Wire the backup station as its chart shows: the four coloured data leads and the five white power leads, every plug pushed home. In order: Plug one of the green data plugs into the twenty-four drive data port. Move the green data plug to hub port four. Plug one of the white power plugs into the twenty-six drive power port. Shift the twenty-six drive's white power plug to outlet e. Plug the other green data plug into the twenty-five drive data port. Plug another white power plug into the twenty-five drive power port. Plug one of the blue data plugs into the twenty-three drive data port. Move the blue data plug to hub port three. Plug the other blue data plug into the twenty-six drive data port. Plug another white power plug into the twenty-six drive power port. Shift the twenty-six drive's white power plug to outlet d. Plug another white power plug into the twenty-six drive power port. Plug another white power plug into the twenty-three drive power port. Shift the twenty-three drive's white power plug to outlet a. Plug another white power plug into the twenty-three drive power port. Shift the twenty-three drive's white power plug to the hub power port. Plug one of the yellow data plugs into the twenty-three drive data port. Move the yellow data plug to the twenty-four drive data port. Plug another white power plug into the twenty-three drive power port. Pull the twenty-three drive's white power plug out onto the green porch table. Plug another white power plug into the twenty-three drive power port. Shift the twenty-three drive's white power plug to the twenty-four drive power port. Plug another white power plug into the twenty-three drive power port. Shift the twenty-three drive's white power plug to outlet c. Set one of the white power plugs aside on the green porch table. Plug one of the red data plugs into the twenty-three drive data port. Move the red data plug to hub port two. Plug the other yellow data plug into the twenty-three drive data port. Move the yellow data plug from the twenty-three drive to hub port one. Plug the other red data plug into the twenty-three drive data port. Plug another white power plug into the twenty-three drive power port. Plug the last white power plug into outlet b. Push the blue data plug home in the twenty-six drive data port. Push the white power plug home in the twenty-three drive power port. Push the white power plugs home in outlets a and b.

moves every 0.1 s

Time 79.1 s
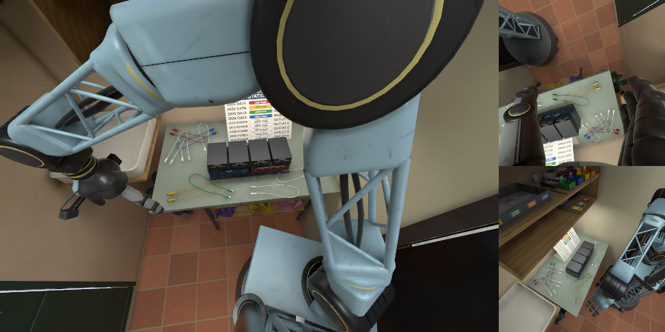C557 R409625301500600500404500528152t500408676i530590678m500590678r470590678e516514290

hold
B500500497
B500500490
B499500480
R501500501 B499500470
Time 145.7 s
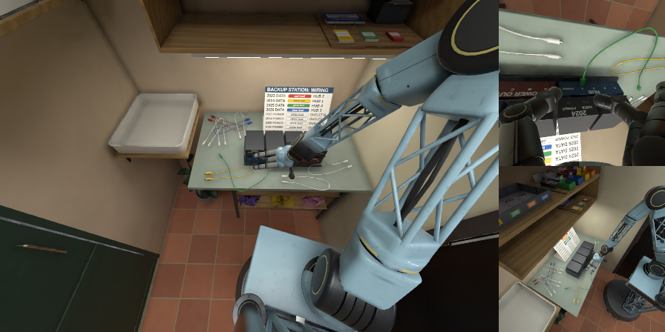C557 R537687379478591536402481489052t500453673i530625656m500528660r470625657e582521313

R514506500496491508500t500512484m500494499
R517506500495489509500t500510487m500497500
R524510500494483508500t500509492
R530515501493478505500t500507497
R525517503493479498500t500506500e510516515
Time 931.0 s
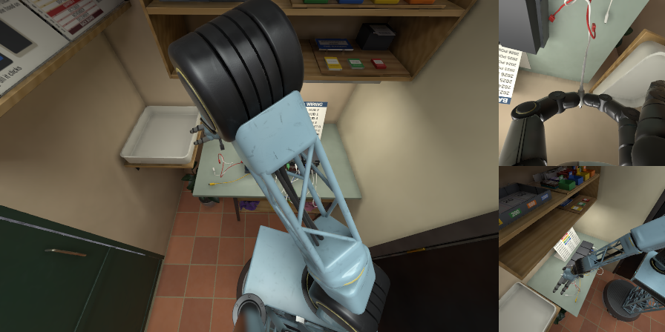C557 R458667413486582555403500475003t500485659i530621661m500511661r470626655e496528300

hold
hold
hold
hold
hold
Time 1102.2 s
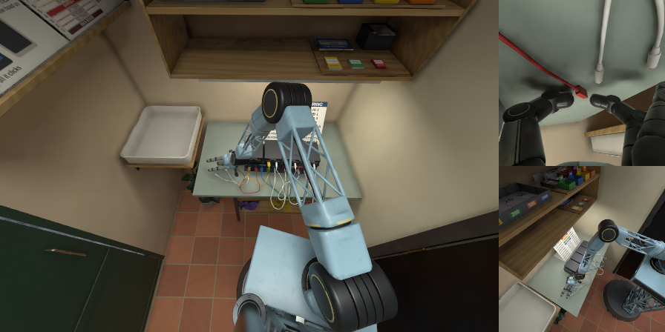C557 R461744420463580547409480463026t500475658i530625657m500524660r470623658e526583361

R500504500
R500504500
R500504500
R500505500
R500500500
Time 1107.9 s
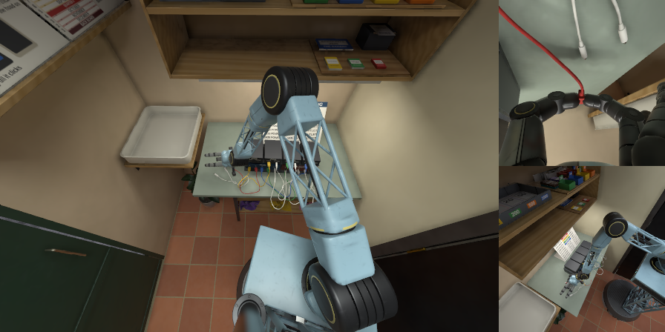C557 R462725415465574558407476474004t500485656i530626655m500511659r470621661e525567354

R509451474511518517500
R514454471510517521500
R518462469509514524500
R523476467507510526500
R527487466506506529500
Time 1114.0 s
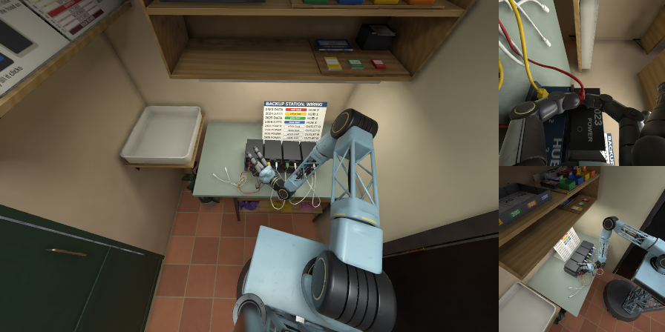C557 R499722403426502567502400505004t500485656i530626655m500511659r470621660e593614367

R500500509
R500500510
R500500511
R500500501
R500500499
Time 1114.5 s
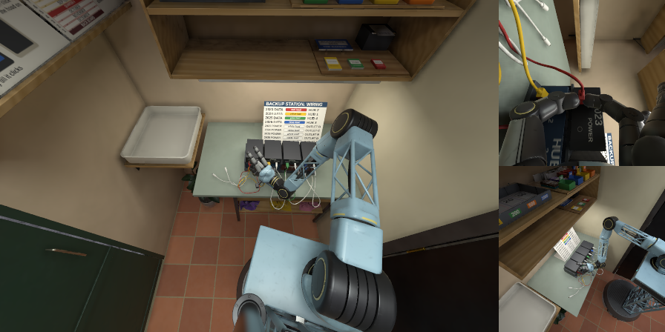C557 R500722403426502568502400505004t500485657i530626655m500511659r470621660e593614366

hold
hold
hold
hold
R500500500502498499500
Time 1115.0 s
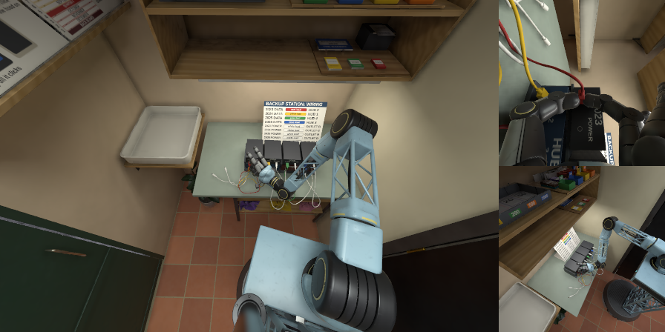C557 R500722403426502567502400504004t500485657i530626655m500511659r470621660e593614366

R501501500505495499500
R502501501506494499500
R502501503
R501501505
R501500506
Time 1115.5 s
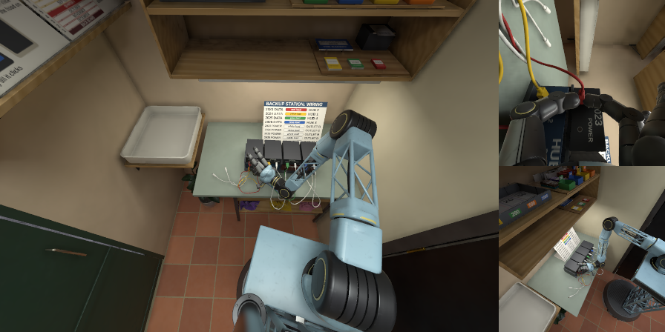C557 R500722403423499564501400500004t500485657i530626655m500512659r470621660e593615367

R501500507
R501500508
R501500509
R501500509
R501500509
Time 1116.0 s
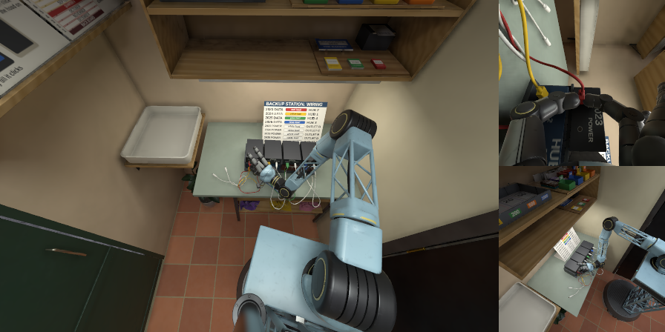C557 R500722404423500564501400501004t500485657i530626655m500512659r470621660e593615367

hold
hold
Rr500506495
hold
Rr500504496
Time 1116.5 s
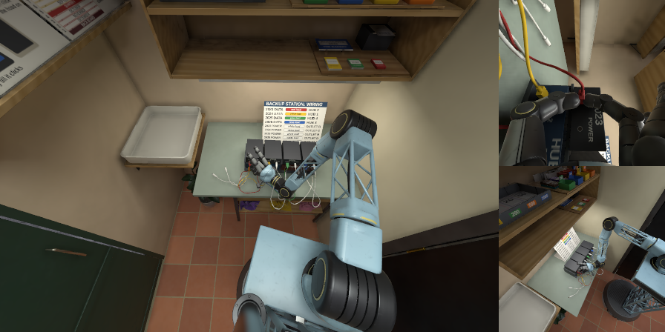C557 R500722404424500565501400501004t500485656i530626655m500512659r470625656e593615367

hold
R501500507t500509495m500483491
R500500503t500501500m500498500r500499501
R500500501t500499500m500500501
R500501501m500501500
R501501500t500499499
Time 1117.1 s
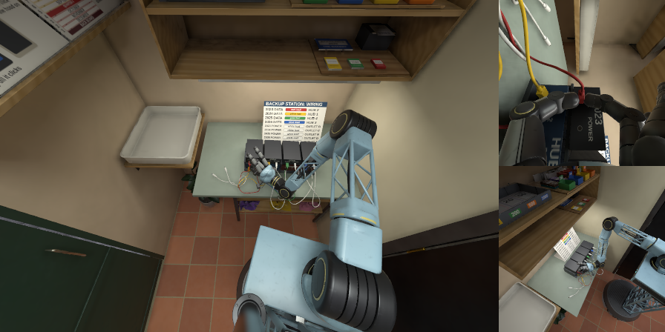C557 R500722403423499564501400500006t500484657i530626655m500513660r470625656e593615366

R502500498t500499499m500500499
R502500494t500495499m500503499
R504501488t500490501i500499501m500509499
R507501482t500489501m500510499
R509501476t500491501m500506500
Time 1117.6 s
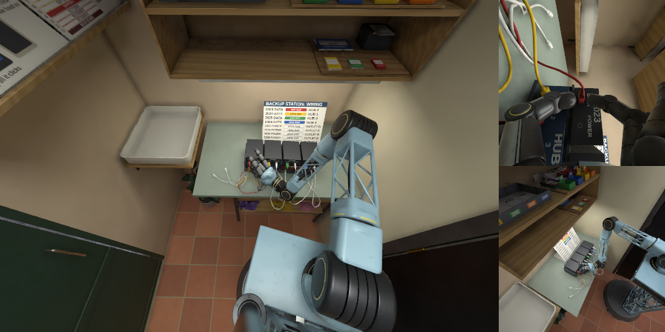C557 R501722399423499563500400499021t500476657i530625656m500520659r470625657e594615366

R510500474t500497501i500499501m500502501
R509500475t500502500m500499501
R505496476
R498488477t500503500
R494478480
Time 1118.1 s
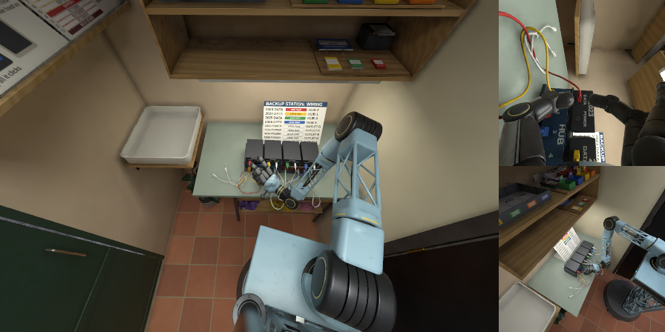C557 R504720386423499563500400499023t500475657i530625657m500522660r470625657e597615365

R493469486
R496468492
R498473496
R499483498
R500492500
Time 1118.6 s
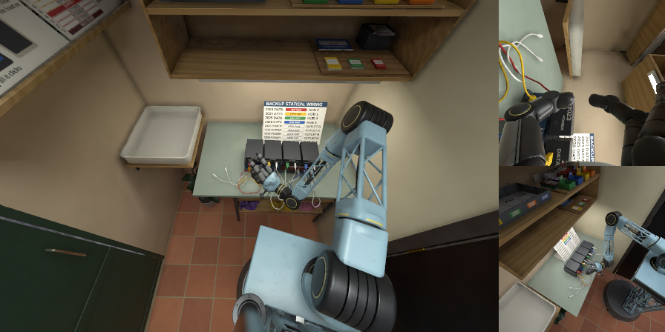C557 R502707382423499563500400499022t500476658i530625657m500522660r470625657e598603363

hold
hold
hold
Rt500498502m500502502
Rt500485513m500515512
Rt500464521m500539520
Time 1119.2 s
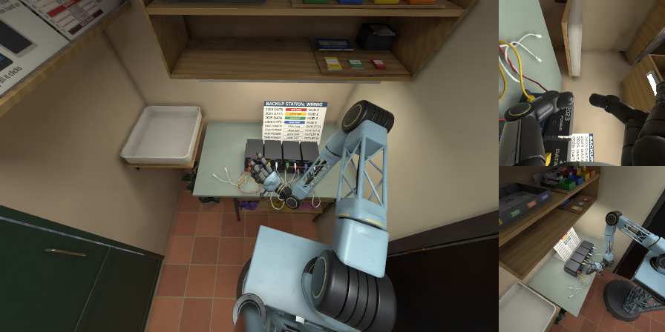C557 R503707382422499563501400499028t500473661i530625657m500525663r470625657e598603363

Rt500446518m500553517
Rt500445507m500548507
Rt500465500m500531499
Rt500479496m500518497
hold
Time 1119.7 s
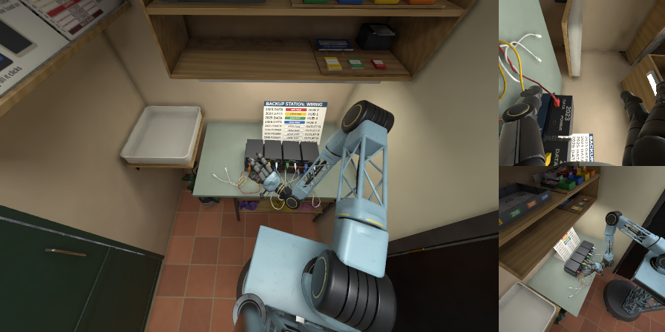C557 R503707382422499563501400499151t500412678i530625657m500586679r470625657e598603363

hold
Rt500500498m500498500
Rt500510503m500482506
Rt500527508m500480506
Rt500529508m500480505
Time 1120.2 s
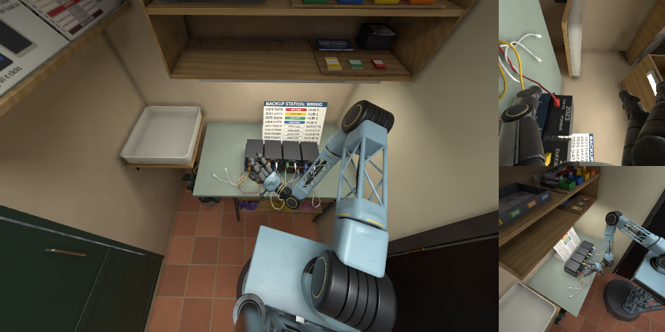C557 R503707382422499563501400499145t500413677i530625657m500582681r470625657e598603363

Rt500525506m500480504
Rt500516502m500480502
Rt500511501m500480502
Rt500509500m500484500
Rt500509499m500488499
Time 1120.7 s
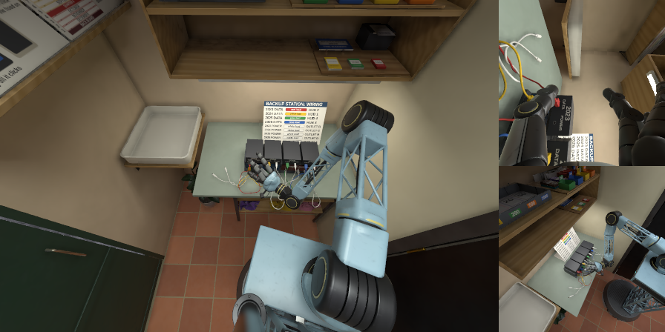C557 R503707382422499563501400499083t500443685i530625657m500549686r470625657e598603363

Rt500510498m500491498
Rt500511497m500493498
Rt500512497m500493498
Rt500528493m500476494
R501502500500501495500t500522494m500482494
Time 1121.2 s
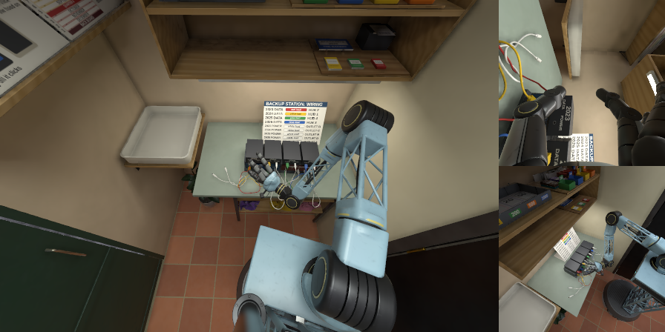C557 R503707382422499563501400499050t500461681i530625657m500534683r470625657e598603363

R502504501500502489500t500515495m500488495
R502506502499503483500m500498498
R502509503499504479500
R502510503499505475500
R502511504498505472500
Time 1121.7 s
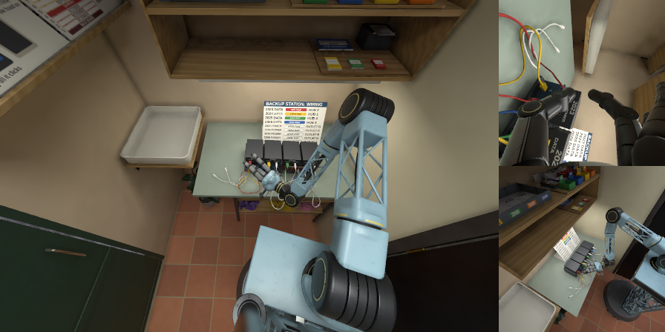C557 R504711383429522567471404500022t500476676i530625657m500521678r470625657e588590363

R502511504497505470500
R502511504497504469500
R503512504497503469500
R503511504497502469500
R503511504498501469500e437466485
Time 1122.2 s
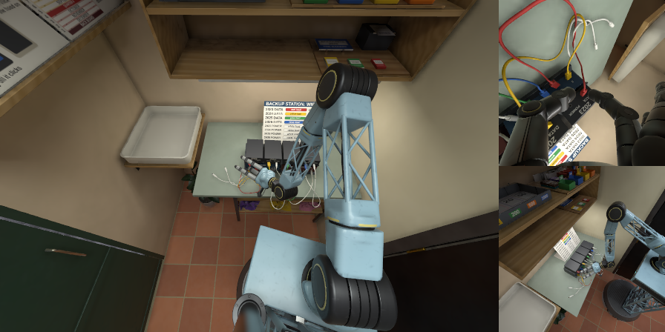C557 R506718385453555569427432505022t500476676i530624657m500522678r470625657e561569359

R503510505499501468500e454475487
R503510506499500468500e467485490
R504511505499499469500e468491493
R503511504499499472500e455496492
R502512504500499475500e444499490
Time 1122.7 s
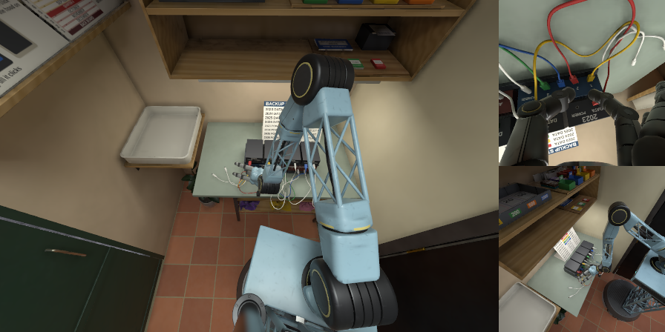C557 R509724388486572568403478504022t500476676i530624657m500522678r470625657e541562355

R502513506500499481500e452506493
R503517507500500489500e472513501
R504517510500501495500
R503516509
R500509506
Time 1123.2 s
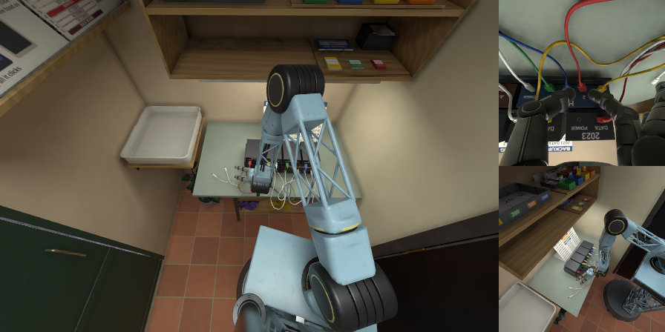C557 R511732392499573568400496503022t500476676i530624657m500522678r470625657e528568355

hold
hold
hold
hold
hold
R500506502
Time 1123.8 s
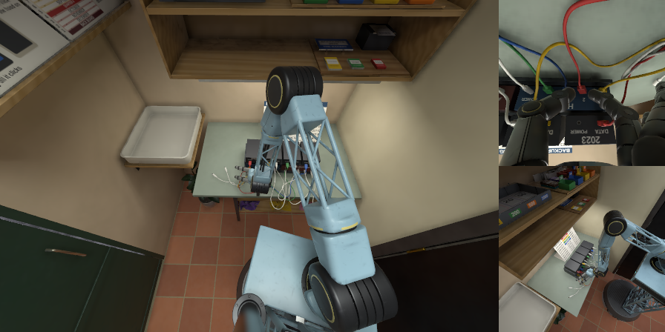C557 R511733392499573568400496503022t500476676i530624657m500522678r470625657e528569356

R500511504
R500513503
R500509501
R500505500
hold
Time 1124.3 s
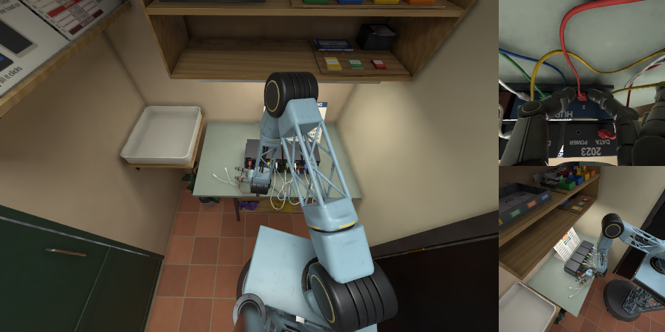C557 R510737394499573568400496503022t500477676i530624657m500522678r470625657e527573358

hold
hold
Rt500503500m500497500
Rt500505500m500495500
hold
Rt500504500m500495500
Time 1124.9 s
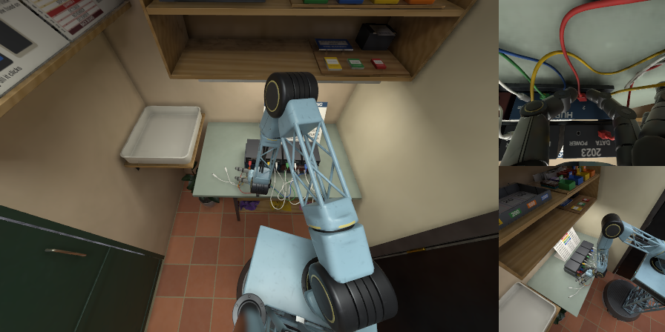C557 R510737393499573568400496503014t500481676i530624657m500517678r470625657e527573358

Rt500503499i500499501m500495498r500499501
Rt500511496i500496503m500483493r500494505
Rt500502500i500501500m500499500r500499500
Rt500505498i500498502m500493498r500498502
Rt500510496i500494505m500485494r500493505
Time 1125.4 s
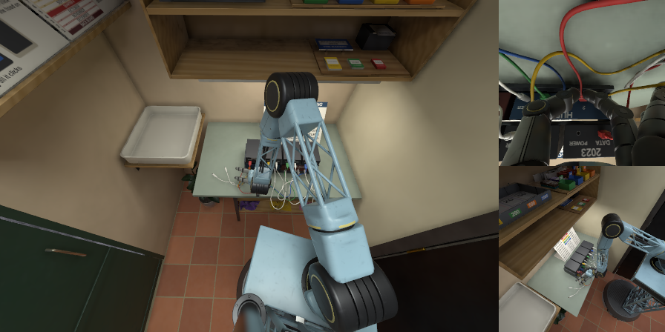C557 R510737393499573568400496503003t500485675i530623659m500511676r470623659e527573358

Ri500491508m500484493
R500501501t500508497i500492506m500487495r500492506
R500501502t500506498i500495504m500490496r500492505
R499501504500500500500t500505499i500496503m500492497r500492505
R498501505t500504499i500498501m500494498r500492505
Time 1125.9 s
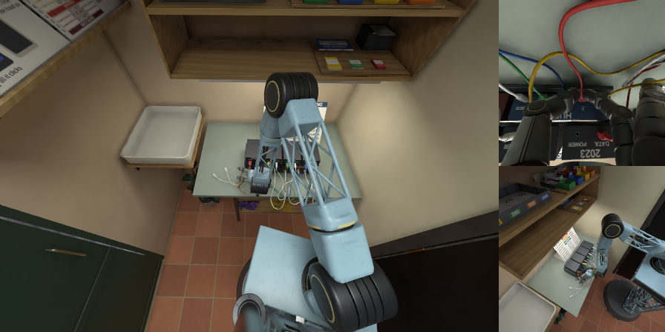C557 R510738394499573568400496503002t500486675i530610669m500511676r470609668e527574358

R498500506t500503499m500495498r500492505
R498500507t500502500m500497499r500493504
R498500508t500501500m500498499
R498500508t500500501m500499500r500502499
R498499509t500499501i500502498m500500501r500507496
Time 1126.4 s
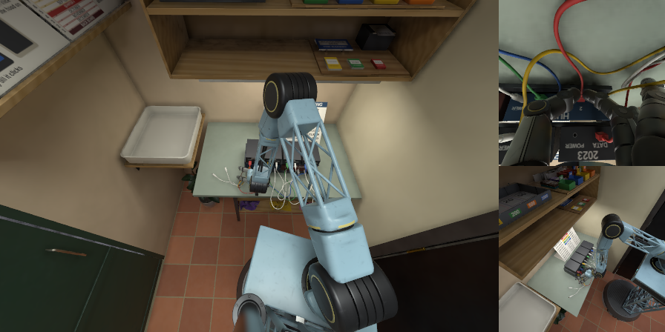C557 R509738395499574568400496503002t500486675i530608670m500511676r470603672e526574358

R499499510i500504497r500510495
R500500511i500505496m500501501r500509495
R500501498i500506496r500507495
Ri500505496r500505496
Ri500504497
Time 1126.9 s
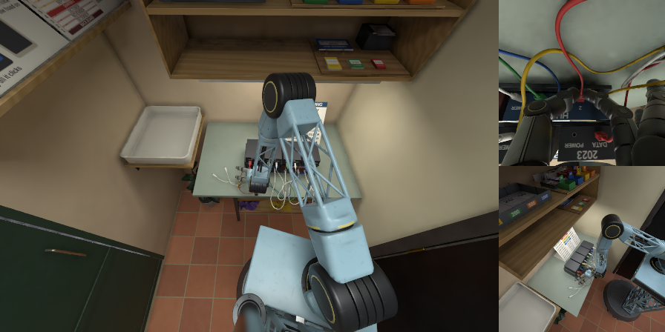C557 R509738395499573568400496503004t500485676i530615665m500512677r470615665e526574357

Ri500503498r500503498
Rr500502498
Ri500501499
Ri500501499r500502499
R499499499t500497500i500503497m500504500r500504497
R499498499t500494500i500506495m500507501r500506495
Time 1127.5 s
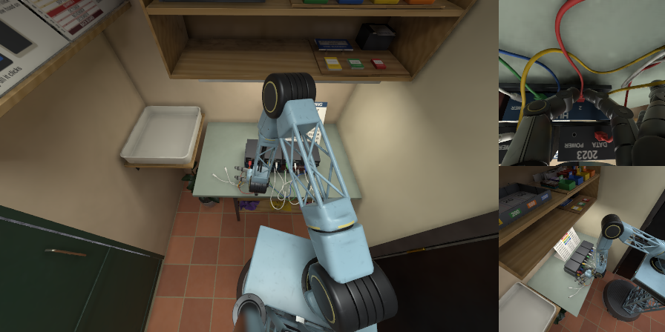C557 R508738395499573568400496503007t500483676i530619661m500514677r470620661e525574357

Rt500493500i500506495m500508501r500504496
Rr500503497
Rm500504500
hold
R500500500t500499500m500502500r500503497
Rm500502500r500503497
Rr500504497
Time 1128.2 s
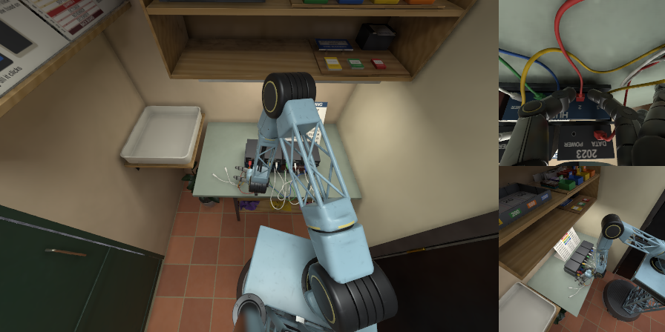C557 R508738395499573568400496503020t500477676i530624657m500521678r470616664e525573357

R501498498r500505496
R501495498500500499500
R500490499r500505496
R500484496m500499500r500505496
R500477492r500504496
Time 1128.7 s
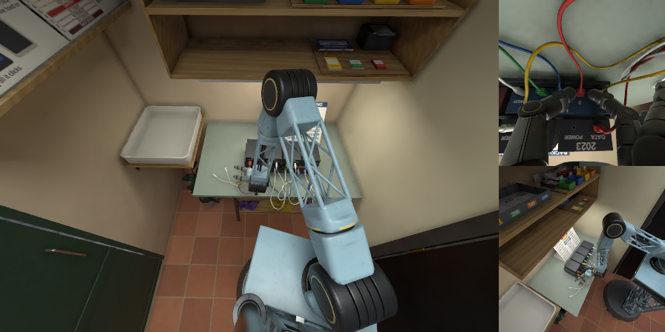C557 R508734394500573568400497503022t500477676i530624657m500522678r470622659e525569355

R499473489
R499472488r500503497e504473485
R499472488e504473485
R500473489m500500501
R499480491
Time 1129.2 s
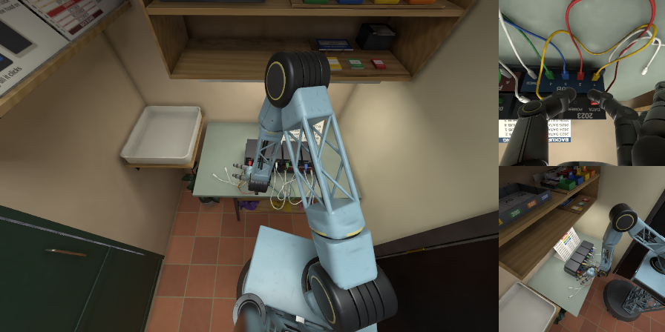C557 R508720388499573568400497503021t500477676i530624657m500521678r470622659e526556347

hold
R500499500500500500500
hold
hold
Rt500494502m500506501
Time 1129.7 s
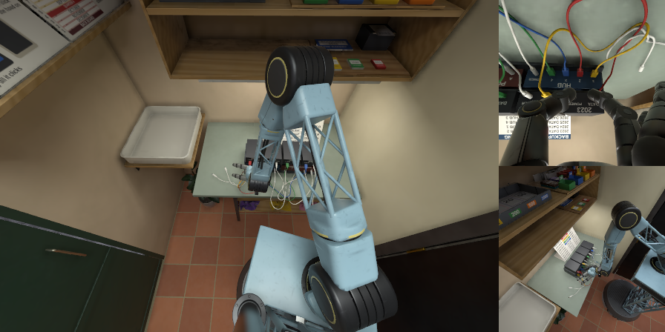C557 R508718387499573568400497503021t500477676i530624657m500521679r470622659e526554346

Rt500475507m500525505
Rt500454506m500549504
Rt500439499m500555500
Rt500451495m500548494
Rt500470494m500528494
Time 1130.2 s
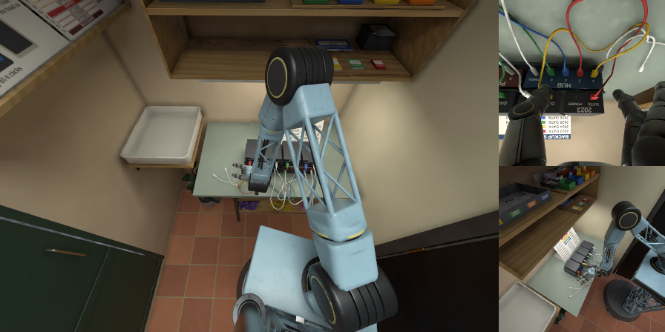C557 R508718387499573568400497503132t500422681i530624657m500577682r470622659e526554346

Rt500484494
Rt500492497
Rt500496498m500498500
Rt500500498m500497500
Rt500515505m500480506
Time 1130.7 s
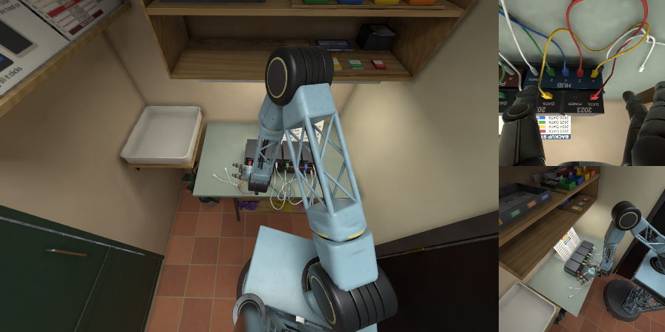C557 R508718387499573568400497503152t500408676i530624657m500588679r470622659e526554346

Rt500527508m500480505
Rt500529508m500480505
Rt500523505m500480503
Rt500515502m500480502
Rt500511500m500480501
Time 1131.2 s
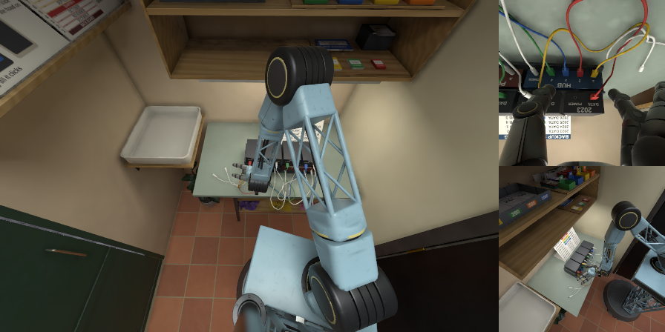C557 R508718387499573568400497503097t500438684i530624657m500558685r470622659e526554346

Rt500510500m500483500
Rt500510499m500487499
Rt500512498m500490498
Rt500512497m500493498
Rt500513497m500494498
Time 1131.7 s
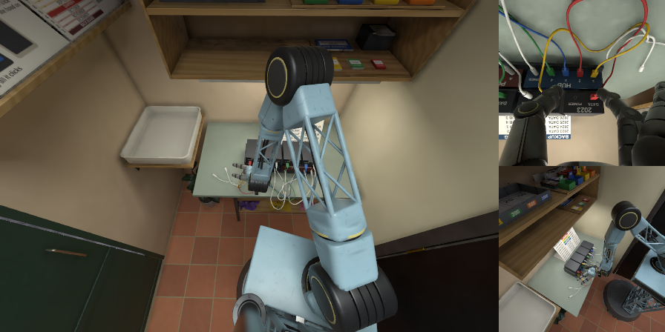C557 R508718387499573568400497503061t500454683i530624657m500538684r470623659e526554346

Rt500512496m500494498
Rt500512495m500494497
Rt500511495m500494497
R500499499t500500497m500503497r500502498
R495493497499500501500t500488492m500511491
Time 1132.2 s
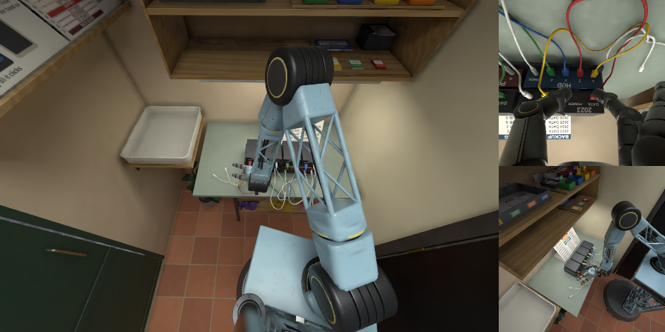C557 R508718387499573568400497503038t500469677i530624657m500530680r470622659e526554346

R489484495t500490488m500508487
R484477495495498505500t500497483m500502483
R482474495490497510500t500504486m500495487
R478476501485495513500t500506491m500492493
R469480506483493515500m500490498
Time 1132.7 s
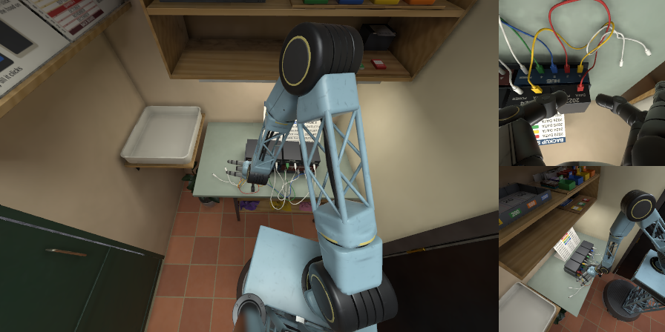C557 R499708385488580559401485500044t500465659i530624657m500532661r470622660e533541338

R459487513482491514500t500503498m500494499
R455495520481490513500t500502500m500495499
R453503524482488509500t500504502m500495500
R453509526483486504500t500507502m500496500
R457515524486485499500t500505501
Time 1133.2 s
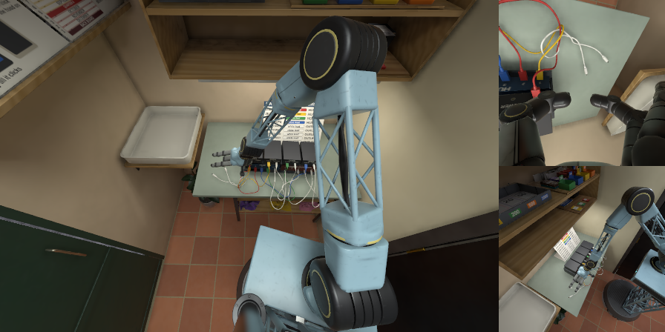C557 R476707393466590528406468490029t500471658i530624657m500523660r470621660e541543341

R466519521489486495500t500504500
R473521518491488492500t500500499m500497499e460527511
R478527517492488488500t500499500m500499500e455533511
R482535517492487484500t500499500e446541510
R487538513493488482500t500504499i500497503m500494498r500501499e442543505
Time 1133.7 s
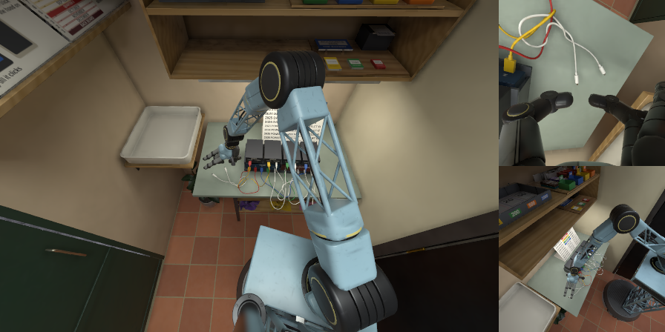C557 R462720403479598505406481472025t500473658i530624657m500521660r470621660e519559347

R491535508495490483500t500502500i500501500m500501500r500504496
R496530503497494489500t500502500
R499525501499498495500
R501517500r500503497
hold
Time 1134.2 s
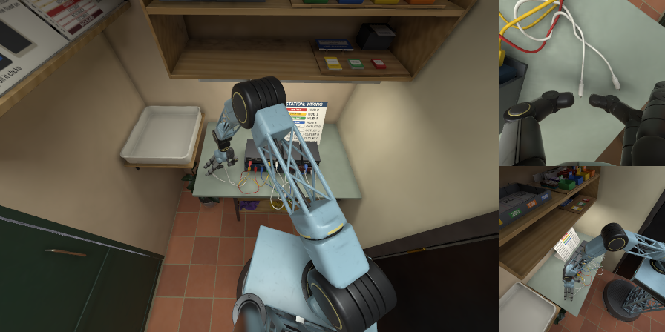C557 R460734404495600497407494464023t500475658i530624658m500522660r470621660e504574349

R500500499
Rr500503497
hold
Rr500503497
Rr500503497
R500501500r500503497
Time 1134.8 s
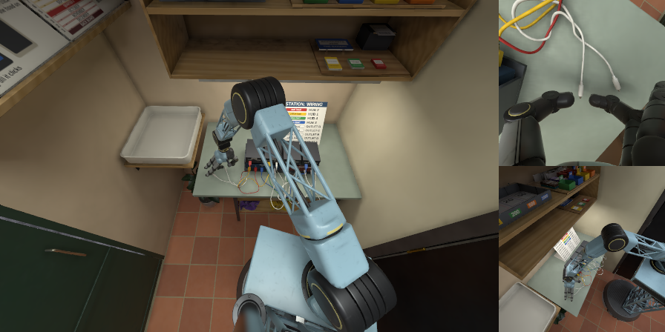C557 R460734405495600498407494464023t500475658i530624658m500522660r470618663e504574349

R499504501r500507494
R499506501
R499506501r500507494
R500506501
R500506501
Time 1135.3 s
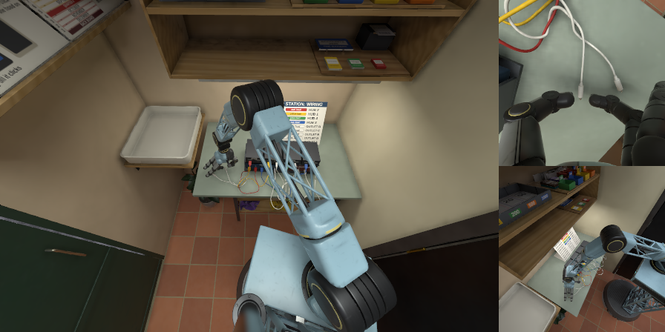C557 R460737405495600498407494464023t500475658i530624658m500522660r470624657e504576350

R499505501
R499505502
R499505502
R500506501
R499506501
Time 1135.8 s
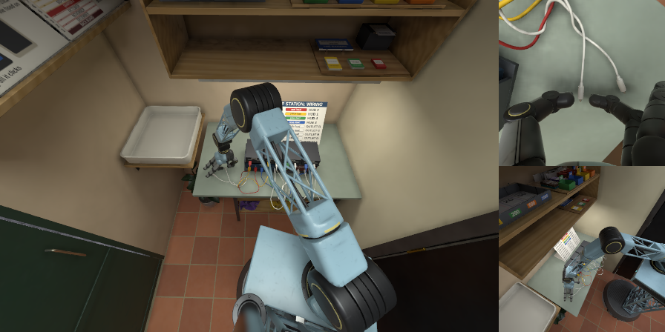C557 R459740406495600498407494464023t500475658i530624658m500522660r470625657e503579351

R499506501
R499505501
R499505501
R499505501
R500505501
